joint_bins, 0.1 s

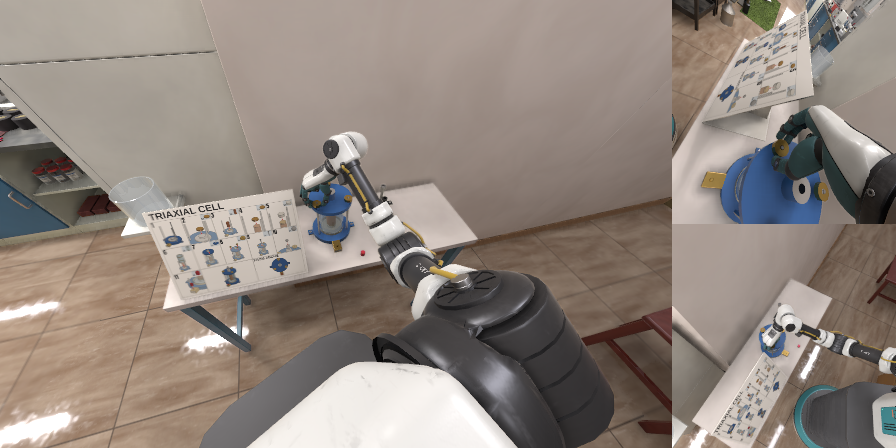R joints 31 27 94 56 -97 -41, 522 -304 191, 0 -1 -100, 60 80 -1, 26, tips 15 26 124, 23 67 126, 7 66 126, -10 40 65, -22 39 59. Torso joints 416. Base. Head -35 50. Camera 57 -50 714, 52 -37 -77, -58 -81 0

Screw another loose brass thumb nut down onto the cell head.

119 130 141 123 140 151 60 128 131 127 128 127 127 127 127 127 128 128 128 128 128 128 128 128 128 128 128 128
